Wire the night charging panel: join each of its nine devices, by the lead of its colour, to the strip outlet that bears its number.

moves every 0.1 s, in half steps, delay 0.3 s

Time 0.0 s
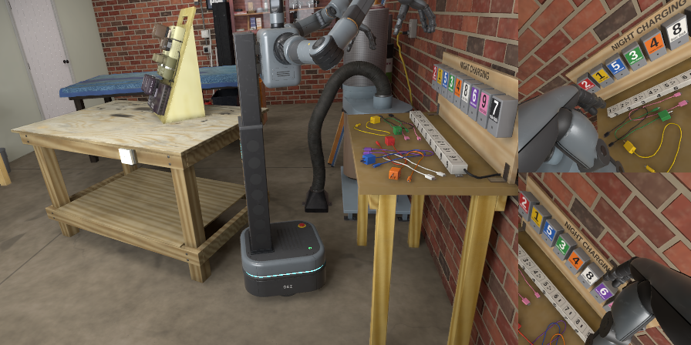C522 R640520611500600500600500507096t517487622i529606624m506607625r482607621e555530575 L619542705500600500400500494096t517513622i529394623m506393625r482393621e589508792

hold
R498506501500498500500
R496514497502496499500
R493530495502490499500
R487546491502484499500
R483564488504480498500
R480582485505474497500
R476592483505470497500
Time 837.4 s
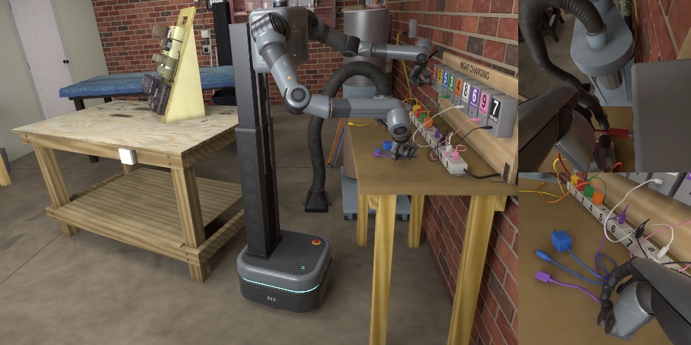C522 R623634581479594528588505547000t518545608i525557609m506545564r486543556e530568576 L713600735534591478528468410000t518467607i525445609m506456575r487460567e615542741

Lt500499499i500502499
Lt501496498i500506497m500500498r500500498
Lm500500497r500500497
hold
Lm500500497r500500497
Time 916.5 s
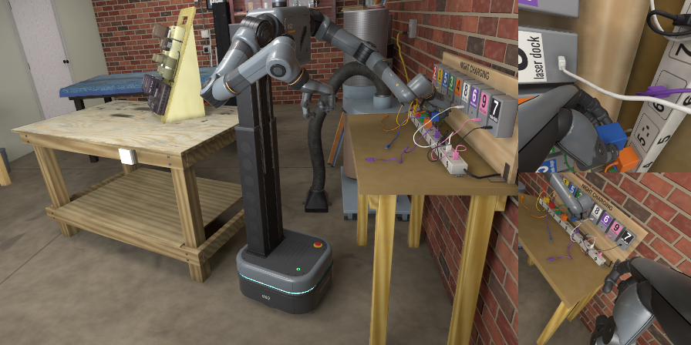C522 R542570526511598514597486521020t517521608i526571609m506544574r487540566e459555574 L685611640512572568403494524025t517477624i525434625m506435625r486458557e622547694

hold
L499510498
L496520497501500502500
L496526497
L496528497499500503500
L496526497
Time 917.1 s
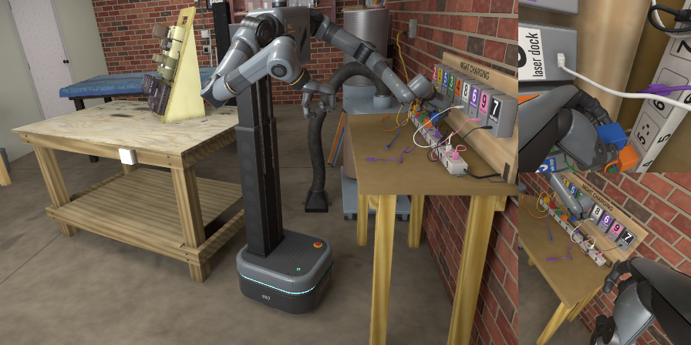C522 R542570526511598513597486521020t517521608i526571609m506544574r487540566e459555574 L684613640512572568403493524025t517477624i525434625m506435625r486458557e621548693

L500520500
L500514500
L500512500
L500508500
L498506501
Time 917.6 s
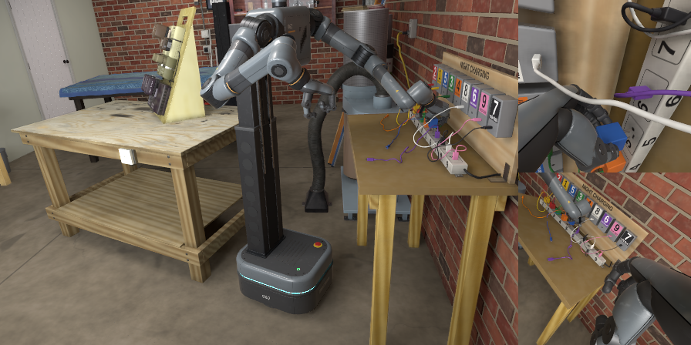C522 R542570526511598513597486521020t517521608i526571609m506544574r487540566e459555574 L684619640510572568403492523025t517477624i525434625m506435625r486458557e619550691

hold
hold
L500502500
hold
hold
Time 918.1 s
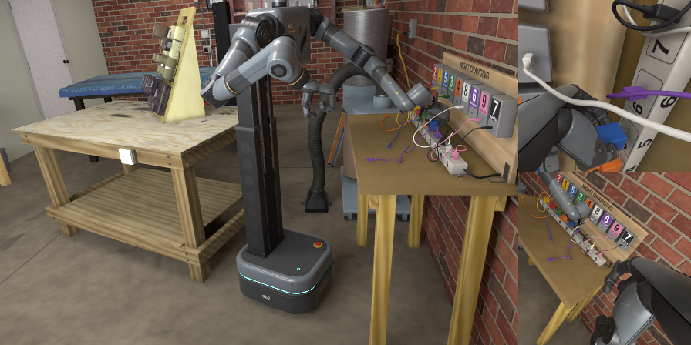C522 R542570526511598513597486521020t517521608i526571609m506544574r487540566e459555574 L684621640511573568403492523025t517477624i525434625m506435625r486458557e619550690

L500504500t505465487i498521492
L499508503t505464487i498522492
L499512503m500516493
L499516503t505464486
L499520503
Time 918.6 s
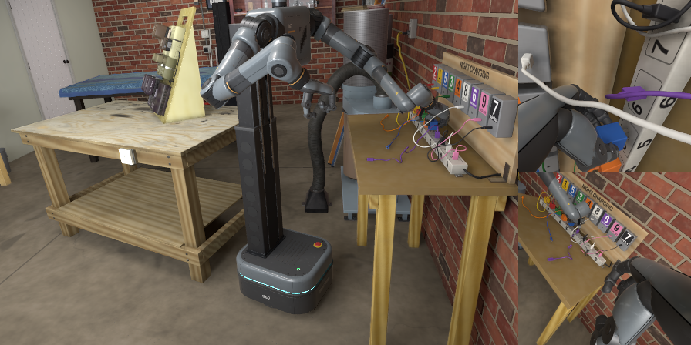C522 R542570526511598513597486521020t517521608i526571609m506544574r487540566e459555574 L684621640511573568403492523025t517477624i525434625m506435625r486458557e618550689

L500524504
L498526505
L499528507
L499532507t505463486i498520493m500517492
L499530507
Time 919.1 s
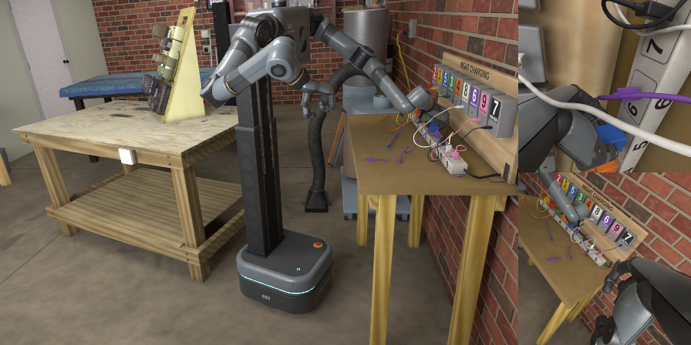C522 R542570526512598513597486521020t517521608i526571609m506544574r487540566e459555574 L684624640511572568403493523025t516476623i525434625m506435625r486458557e617551688

L499526507
hold
hold
hold
L499522507
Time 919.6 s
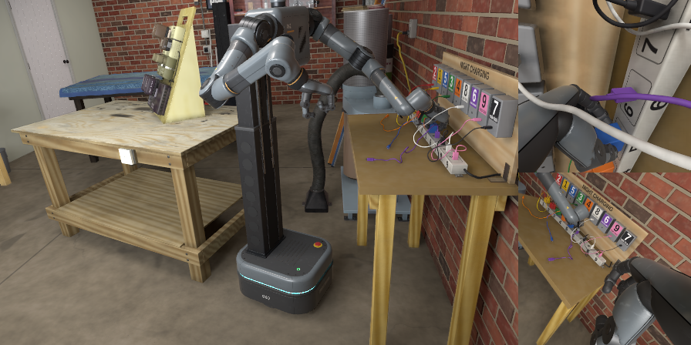C522 R541570526512598513597486521020t517521608i526571609m506544574r487540566e459555574 L684625640511572568403494523025t515477623i525435625m506436624r486458557e616552686

L498516505
L500510504
L499504503
L499498503
L501496502
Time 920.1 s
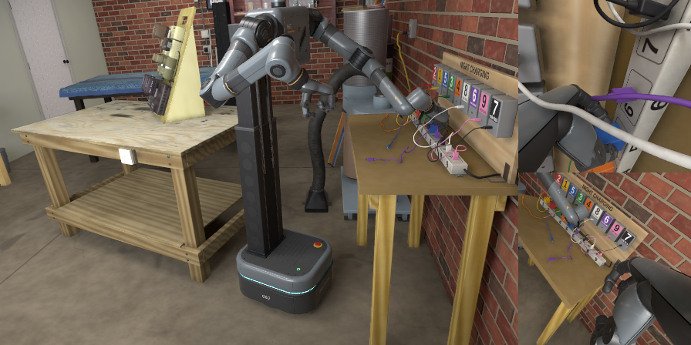C522 R542570526512598513597486521020t517521608i526571609m506544574r487540566e459555574 L684625640511572568403493523025t515477623i525435625m506435624r486458557e616552687

L500496500
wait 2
L500494500
L500490500
L500484500
L500478500
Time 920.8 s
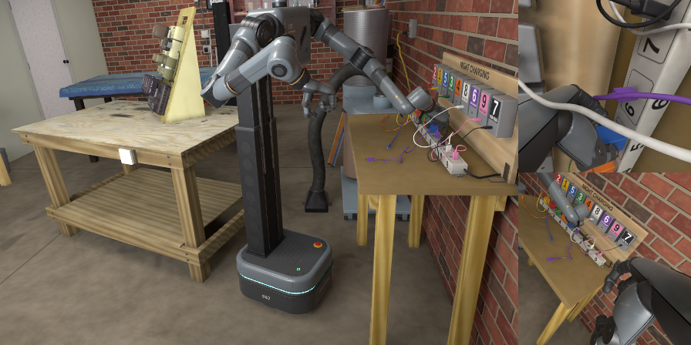C522 R542570526511598514597486521020t517521608i526571609m506544574r487540566e459555574 L684624640510573568403492523025t516477623i525434625m506436624r486458557e617552688

L499472498t502463486
L499470498
L497474499
L496486500
L500486500e510490506
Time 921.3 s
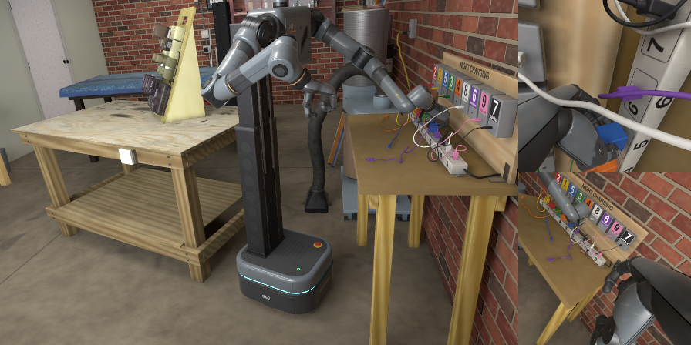C522 R543570526511598514597486521020t517521608i526571609m506544574r487540566e459555574 L684621640511573568403492524025t515476623i525434625m506435625r486458557e619550690

L503480501
L500480500
L498484501
L497490499
hold
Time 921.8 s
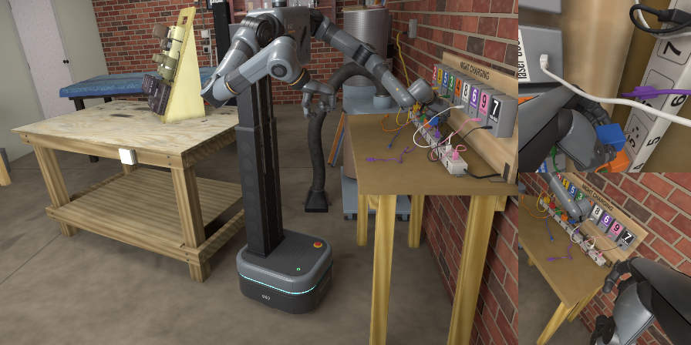C522 R543570526511598514597486521020t517521608i526571609m506544574r487540566e459555574 L684615640511573568403492524025t513476623i525435625m506434625r486458557e621548692

L500500500t507464486m500519491
hold
hold
L497506499500496496500
L497514499501492488500t507465487i498519493m500518492
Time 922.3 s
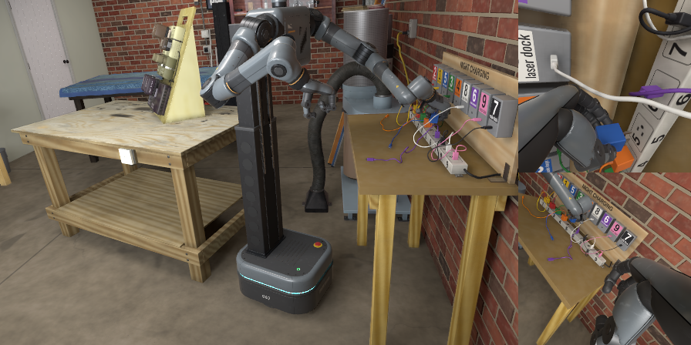C522 R542570526511598514597486521020t517521608i526571609m506544574r487540566e459555574 L684614640511573568403492524025t513476623i525435625m506434625r486458557e621548693

L496520497500494487500
L499522498500496491500
L500520500500496496500t506466488i498518494
L499514503
L499512503
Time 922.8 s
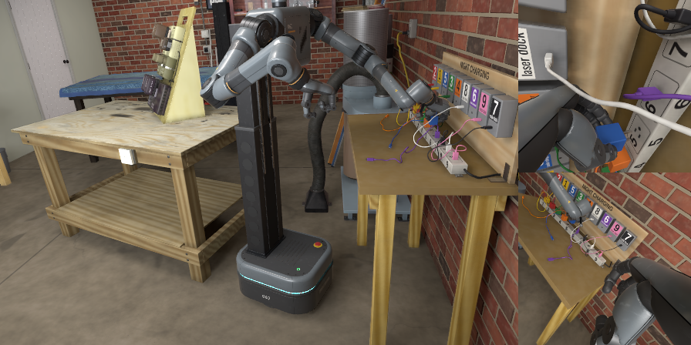C522 R542570526511598513597486521020t517521608i526571609m506544574r487540566e459555574 L684616640512572569402498520025t515476623i525435625m506435625r486458557e619549690

L500512500
L499510498
L500506500
L500504500
hold
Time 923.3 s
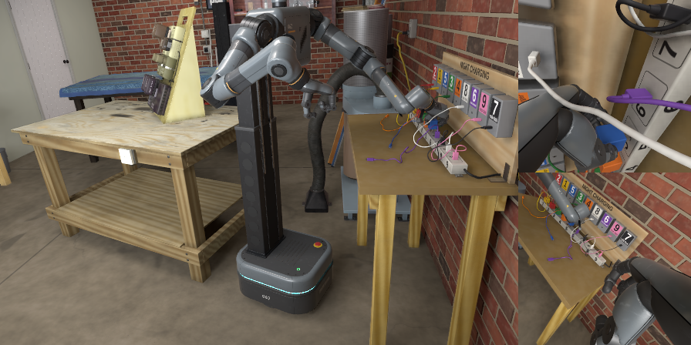C522 R542570526511598513597486521020t517521608i526571609m506544574r487540566e459555574 L684621640512571569402500518025t515476623i525434625m506435625r486458557e617551687

Lt505467489m500517493
hold
Lt506465487i498519493m500518492
L501504502
L499508503t506464486i498520493
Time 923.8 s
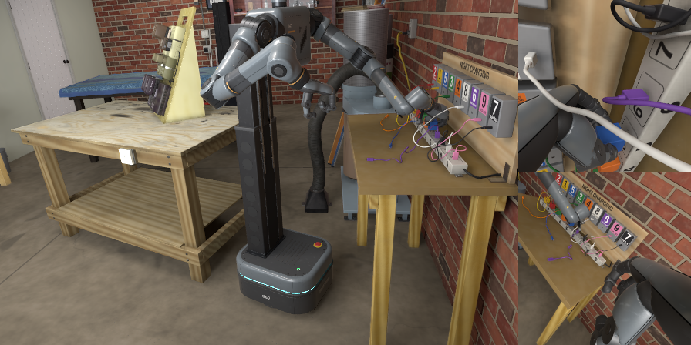C522 R542570526511598513597486521020t517521608i526571609m506544574r487540566e459555574 L683621639513571569402500518025t514476623i525434625m506435625r486458557e617551687

L499514503
L500518504
L500520504
L500522504
L500526504
L499530507
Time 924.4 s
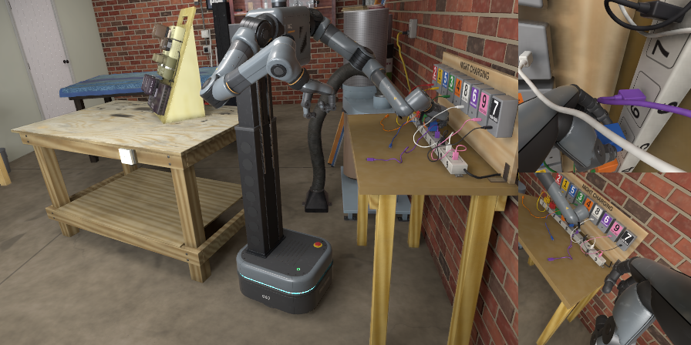C522 R542570526512598513597486521020t517521608i526571609m506544574r487540566e459555574 L684623640513571569402500518025t513476623i525435625m506434625r486458557e616552686

L500532509
L500528509
L499526507
hold
hold
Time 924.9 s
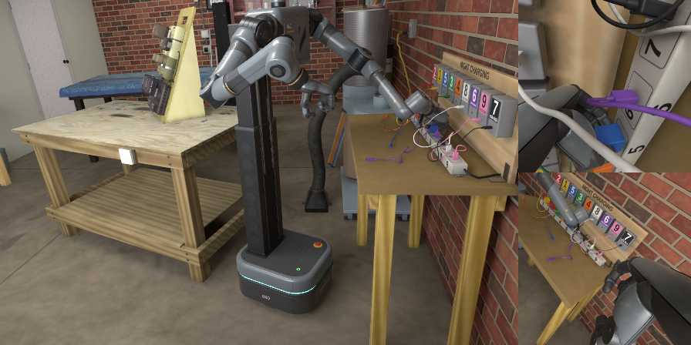C522 R542570526512598513597486521020t517521608i526571609m506544574r487540566e459555574 L684625639513571569402501518025t512477623i525435625m506435625r486458557e614553684

L499524507
L499520507
L499516507
L500510504
L499504503499502503500
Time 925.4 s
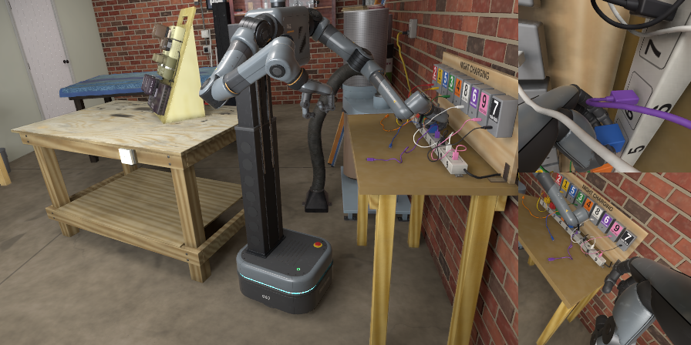C522 R541570526512598513597486521020t517521608i526571609m506544574r487540566e459555574 L684625639513571569402501518025t512476623i525435625m506435625r486458557e614553683

L499500503
L498498501
L498496501
hold
hold
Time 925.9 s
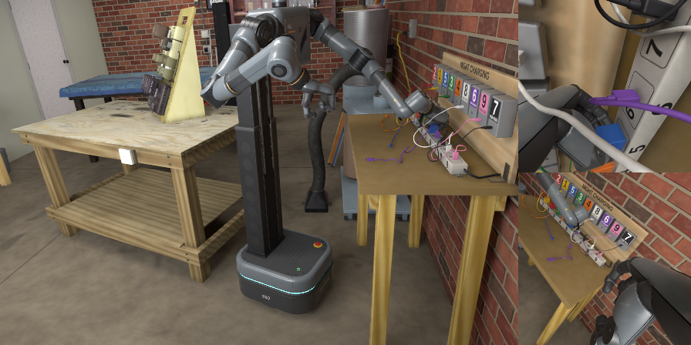C522 R542570526511598514597486521020t517521608i526571609m506544574r487540566e459555574 L684625640513572568402500518025t513477623i525435625m506435625r486458557e615553686

Lt504472491i499515495m500514494
Lt501490498i500505498m500505498
Lt500501500i500499500m500499500
Lt500501500i500499500m500499500
Lt500502500i500499500m500499500
Lt500502500i500498500m500498500
Lt501505500i501494500m500494500r500501502
Lt502508500i501488499m500488499r500501505
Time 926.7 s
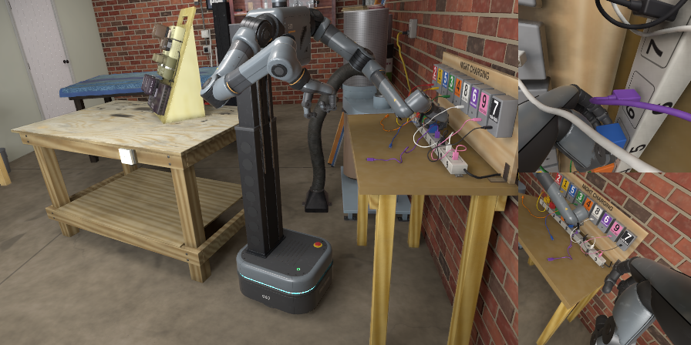C522 R542570526511598513597486521020t517521608i526571609m506544574r487540566e459555574 L684624640513572569402500519030t514479623i525432625m506432625r486458557e616553686

Lt502505500i501491499m500491499r500502506
Lt502502500r500501506
Li500499500r500501505
hold
Lr500500502
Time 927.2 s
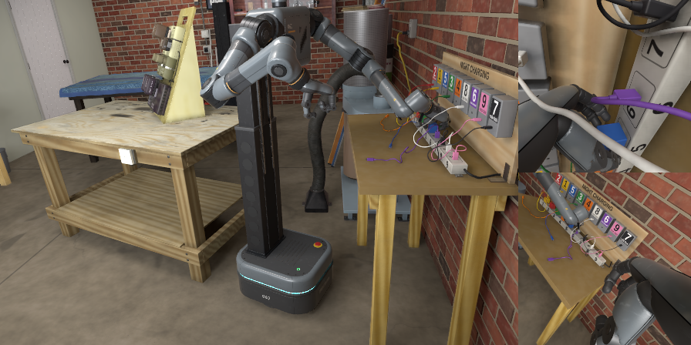C522 R542570526511598514597486521020t517521608i526571609m506544574r487540566e459555574 L684624640513572569402500519047t516485623i526422624m506422624r487459562e616553686

hold
Lr500500501
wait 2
L501496497
L499490494
L498480486
L496472482
L497470479
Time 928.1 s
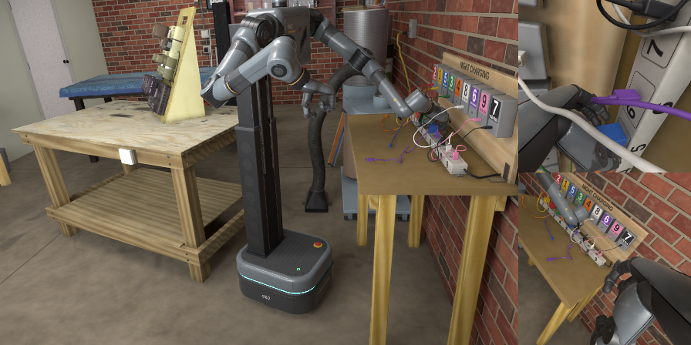C522 R542570526511598513597486521020t517521608i526571609m506544574r487540566e459555574 L684624639513572569402500519047t516485623i526422624m506421624r487460567e616552686

L498470481
L497478484
L497486490e505488493
hold
hold
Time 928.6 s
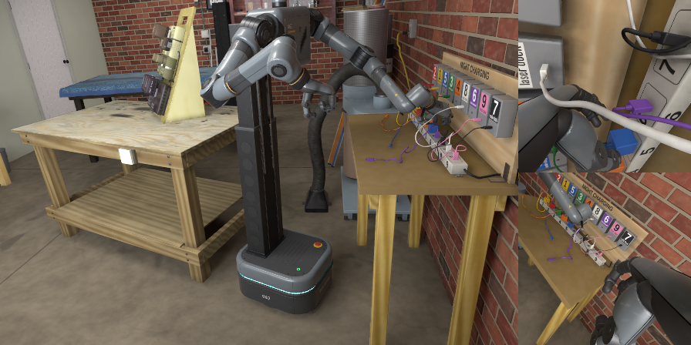C522 R542570526511598514597486521020t517521608i526571609m506544574r487540566e459555574 L683616634513572568402500519047t516485623i526422624m506421624r487460567e617550684

hold
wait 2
L496496500
L490492503
L482486504
L474480506
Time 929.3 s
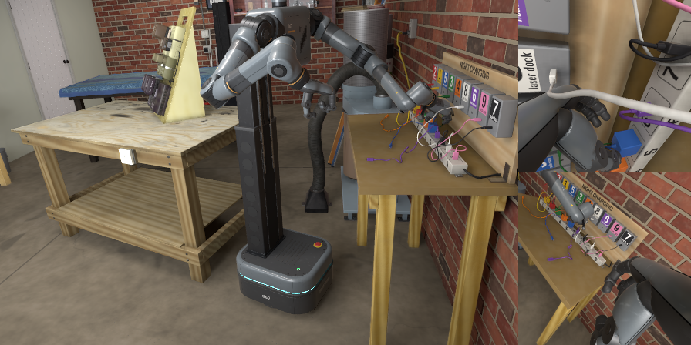C522 R542570526511598514597486521020t517521608i526571609m506544574r487540566e459555574 L683615633513572569402500519047t516485623i526422624m506421624r487460567e617549683

L464474508
L458470509
L453466509
L455468508
L461472508
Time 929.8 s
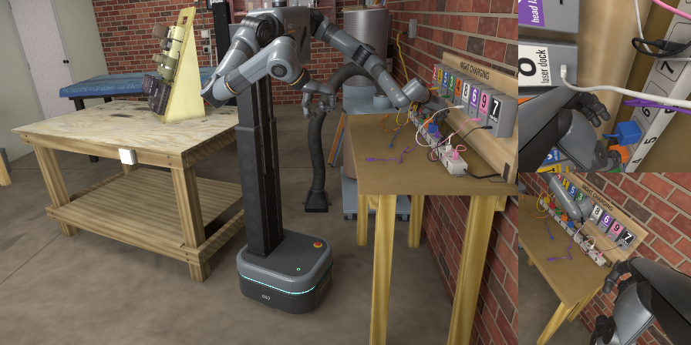C522 R542570526511598514597486521020t517521608i526571609m506544574r487540566e459555574 L677611635513572568402500519047t516485623i526422624m506421624r487460567e619549689

L470478506
L480486505
L487492502
L494496501
hold
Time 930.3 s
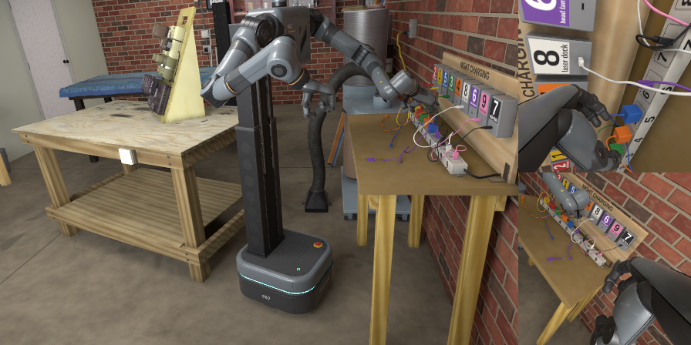C522 R542570526511598514597486521020t517521608i526571609m506544574r487540566e459555574 L666603637514572568402500519047t516485623i526422624m506421624r487460567e621550697

hold
hold
Lt500503501i500496501m500505499
Lt500511501i501487502m500517489
Lt500521500i502479500m500530472
Lt500524498i502478498m500529457
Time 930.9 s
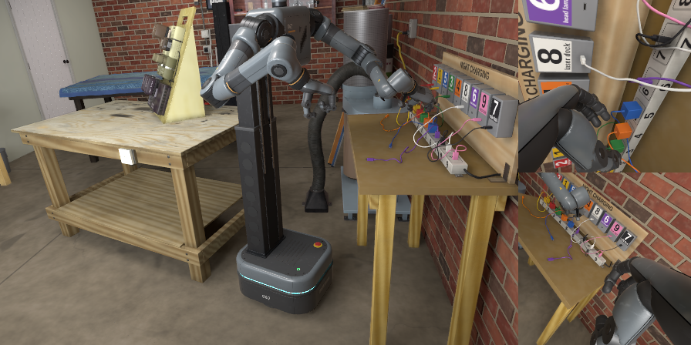C522 R542570526511598513597486521020t517521608i526571609m506544574r487540566e459555574 L664602637513572569402500519047t516485623i526422624m506421624r487460567e621550697

Lt501518497m500517463
Lm500505482
Lm500502493
Lm500500497
hold
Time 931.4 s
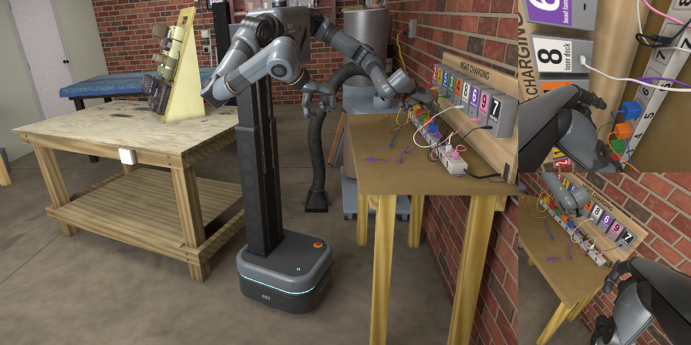C522 R542570526511598514597486521020t517521608i526571609m506544574r487540566e459555574 L664602637513572569402500519069t517512622i529395624m506456578r487460567e621550697

L498500501498498501500t500488502i499509501
L494502501492498502500t500484501i499514501
L485506501484498503500t500482496i499515499
L475512503476498505500t500485489i499512492
L465518506464498508500t500487485i499513485e495516554
L454524507452496512500t500489489i499511486e487520573
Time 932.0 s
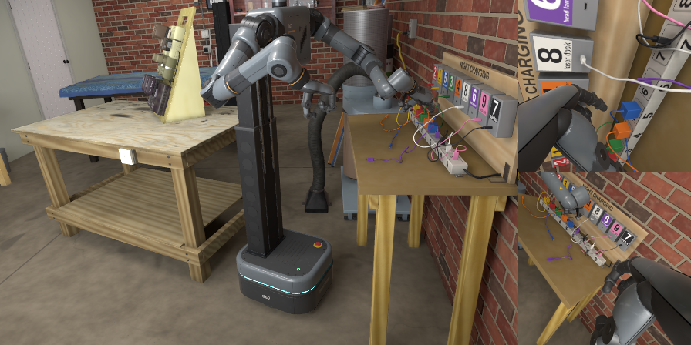C522 R542570525511598514597486521020t517521608i526571609m506544574r487540566e459555574 L663602637512573567402500518057t517504623i528403625m506456575r487460567e621550698

L446528508444494514500t500489494i499510492e475528586
L442532508440494514500t500490498i499510497e465530593
L441534506440494514500t500495499i499511499e456526597
L441534506440494514500t500498500i500505500e449520596
L442534508440494514500i500504500
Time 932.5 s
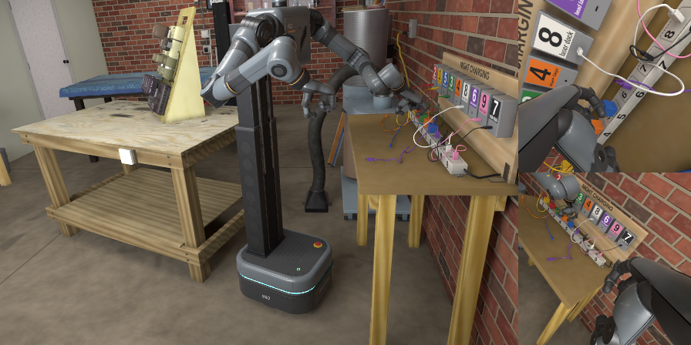C522 R542570525511598514597486521020t517521608i526571609m506544574r487540566e459555574 L653608637503593536401497515026t517482608i527424609m506456575r487460567e617556714

L444538507443496514500i500502500
L453542503446496513500t500498500
L466546499454496511500t500496500
L479548497466498508500t500496499i500504499m500500499
L489544496476498505500t500499500i500501500m500501500
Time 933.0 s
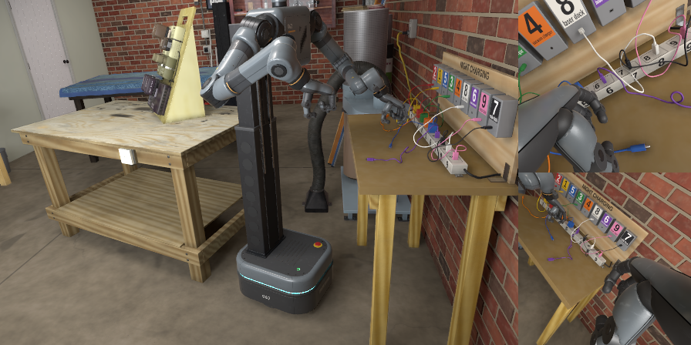C522 R542570526511598514597486521020t517521608i526571609m506544574r487540566e459555574 L635618637489596475401491512015t517477608i526434609m506456575r487460567e599562743

L497536495486498502500t500498499i500502499
L502524495492500502500t500499500i500498500
L503514496i500498501
Lm500499500
hold
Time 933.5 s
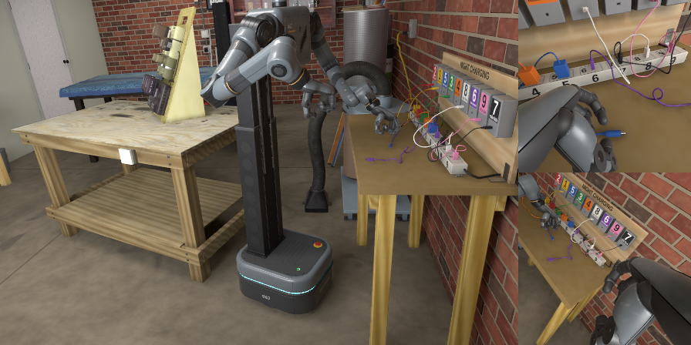C522 R542570526511598514597486521020t517521608i526571609m506544574r487540566e459555574 L631629635484586452401489512009t518473607i525437608m506457575r487460567e590566746

hold
L504506498
L509514496500498500500e506504490
L512524492
L515532490
L514532491
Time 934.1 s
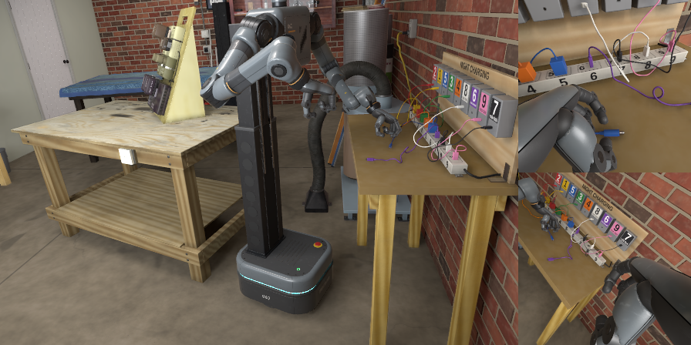C522 R542570526511598513597486521020t517521608i526571609m506544574r487540566e459555574 L632630634484586451401489513010t518472607i526435609m506456575r487460567e590566745

L508528494500498500500
L503522496
L500518500
L499514503
L498510501
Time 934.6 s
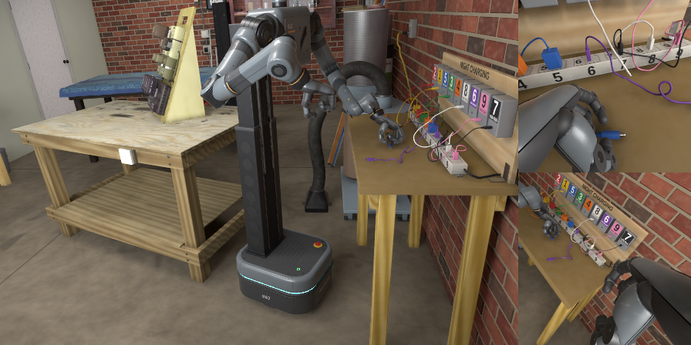C522 R542570526511598513597486521020t517521608i526571609m506544574r487540566e459555574 L635638632484586451401489511010t518472607i526435609m506456575r487460567e590569740

hold
hold
L498508501t500497500i500503500
Lt500495500i500505500
L499506503i500505499
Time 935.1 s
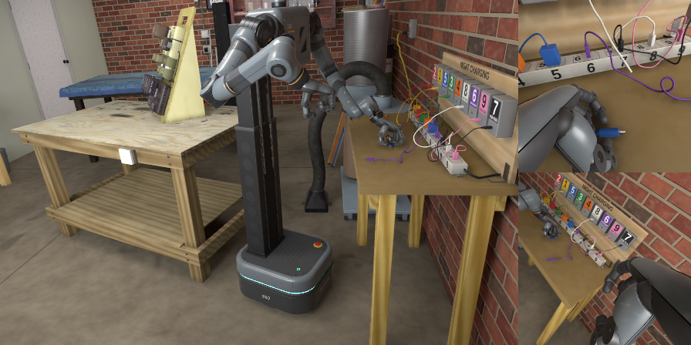C522 R542570526512598513597486521020t517521608i526571609m506544574r487540566e459555574 L635640632486586451401490511010t518472607i526435609m506456575r487460566e589570739

Li500505499
Li500505500
Li500505500
Lt500498500i500505500
Lt500500499i500502499
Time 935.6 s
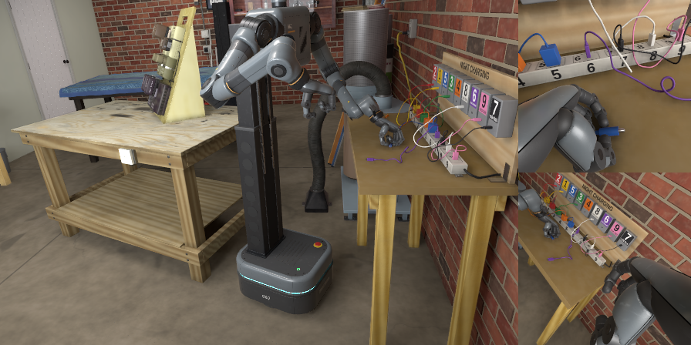C522 R542570526511598514597486521020t517521608i526571609m506544574r487540566e459555574 L635640632485586452401490511002t518467607i525441608m506456575r487460566e589570739

Lt500496498i500504497m500500498r500499499
Lt501493497i500507496m500500497r500500497
Lt501492497
Lm500500497r500500497
Li499507497m500500497r500500497
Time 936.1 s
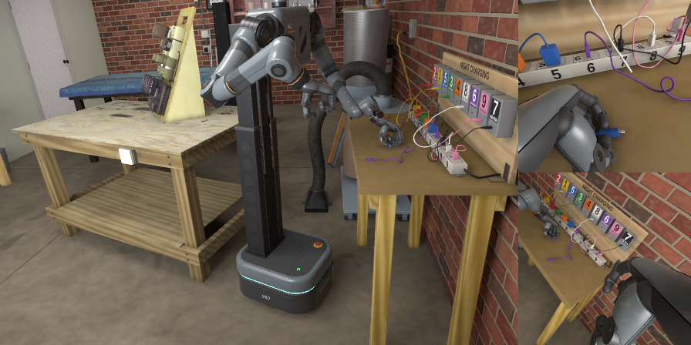C522 R542570526511598513597486521020t517521608i526571609m506544574r487540566e459555574 L635640632485586451401489511000t517467607i525445608m506456574r487460566e589570739

Lm500500497r500500497
L498504501t501489496i499509495m500500497r500500497
L498502501i499510494m500500497r500500497
L498496501t502488495m500500497
L499488503m500500497r500499497
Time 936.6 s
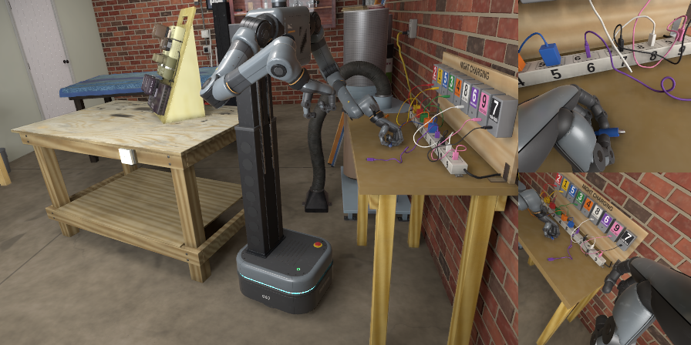C522 R542570526511598513597486521020t517521608i526571609m506544574r487540566e459555574 L635640632485586451401489511000t517466607i525445608m506456569r487460561e589570739

L500474500t502490496i499509495m500500497
L500462500500498500500t502494498i500506497m500500497e514486511
L501452502499496503500t502495498m500499498r500499499
L500444500499494503500i500505497
L504440505500490504500r500499499
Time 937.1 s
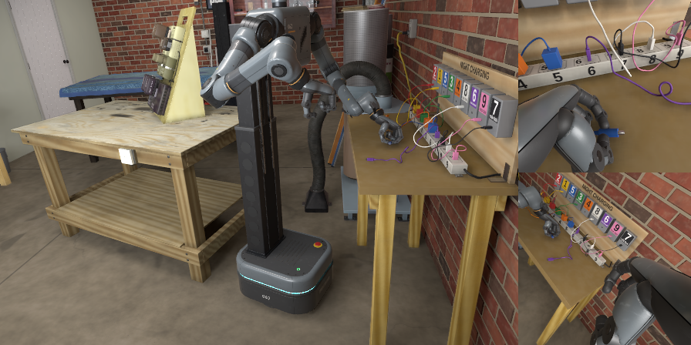C522 R542570526511598514597486521020t517521608i526571609m506544574r487540566e459555574 L635635632485586451401489510000t516466607i525445609m506456564r487459557e591568741

L510440511499486507500
L517446521496480511500e509482518
L526454532496472515500
L538464546494462520500
L546472558493454523500t502494498i500506497
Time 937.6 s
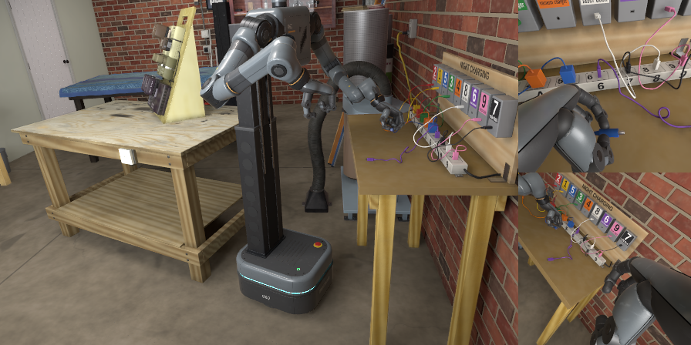C522 R542570526511598514597486521020t517521608i526571609m506544574r487540566e459555574 L637620634486584448401483499000t516466607i525445609m506455563r486458556e593564746

L551476564494448525500
L555478567493446528500t502493497i500507496e497492512
L555480569493446528500t502491496i499508495e501492511
L557480568493446528500t502490496i499509495e500496504
L555482567493444528500t502489495i499510494e499500498
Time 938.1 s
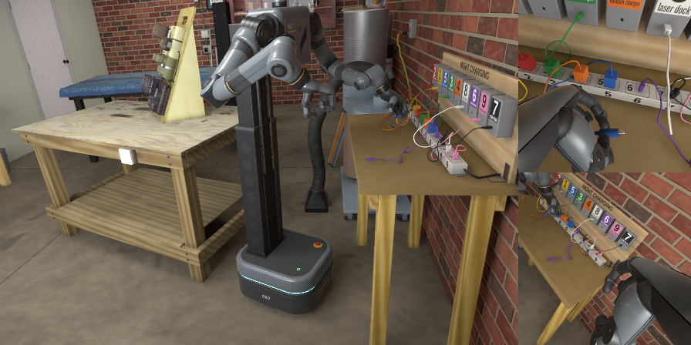C522 R542570526511598514597486521020t517521608i526571609m506544574r487540566e459555574 L650611650492578438417460461000t516466608i525445609m506455563r486458556e591562750

L555480567493444528500t503488494i499511493e504502494
L555480567493446528500e509502491
L555478567493446528500e514502489
L555480567494446529500t503489495e519500484
L554480565496446529500
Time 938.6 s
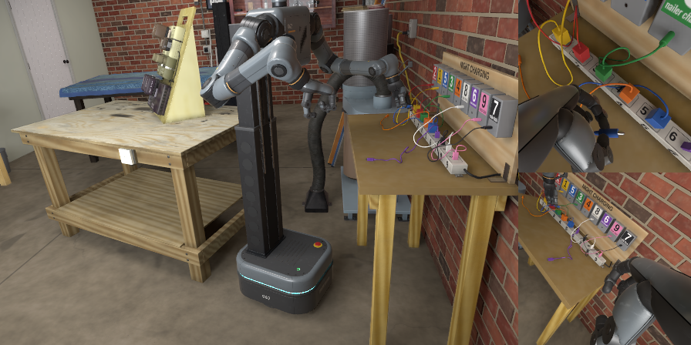C522 R542570526511598514597486521020t517521608i526571609m506544574r487540566e459555574 L664606666504573432455441433000t516465607i525445609m506455563r486458556e591562751

L556480557494448525500
L557484550495454522500
L558488537496460520500
L558490523497468517500
L554492510497478512500
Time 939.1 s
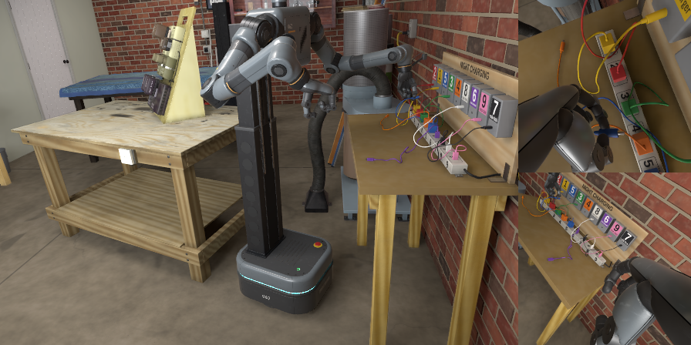C522 R542570526511598513597486521020t517521608i526571609m506544574r487540566e459555574 L679601683519572433507431428000t516465607i525445609m506455563r486458556e596562747

L545496501499486507500
L532500498500490504500
L521500497
L511498499t503492497i500508496
L504498500t502495498i499505497
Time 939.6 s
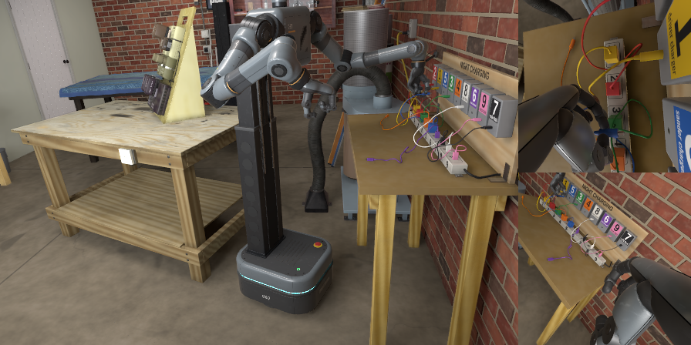C522 R542570526511598513597486521020t517521608i526571609m506544574r487540566e459555574 L694600687525573436533432435000t516465607i525445609m506455563r486458556e608558736

hold
hold
L500500500500498500500
L502500499499498498500
L511500499500500496500
